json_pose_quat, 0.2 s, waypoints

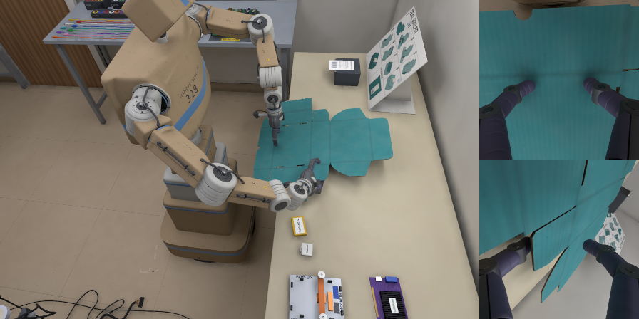R 566 -163 847, 38 79 -47, -24 58 78, 58, tips 0 -38 146, 0 37 147. L 391 32 812, 7 0 -100, 1 100 0, 58, tips 0 38 146, 0 -37 147. Base. Camera 471 -892 1822, -17 61 -78, 98 16 -9
{"right": {"position": [0.566, -0.163, 0.847], "rotation": [0.231, -0.019, 0.859, 0.457], "gripper": 0.058, "thumb": [0.000, -0.038, 0.146], "index": [0.000, 0.037, 0.147]}, "left": {"position": [0.391, 0.032, 0.812], "rotation": [0.034, 0.004, 0.999, -0.002], "gripper": 0.058, "thumb": [0.000, 0.038, 0.146], "index": [0.000, -0.037, 0.147]}, "base": [0.000, 0.000, 0.000]}

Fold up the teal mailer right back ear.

{"right": {"position": [0.565, -0.153, 0.847], "thumb": [0.000, -0.037, 0.147]}, "left": {"position": [0.396, 0.033, 0.824], "rotation": [0.038, 0.017, 0.999, -0.003], "gripper": 0.060, "thumb": [0.000, 0.037, 0.146], "index": [0.000, -0.040, 0.147]}}
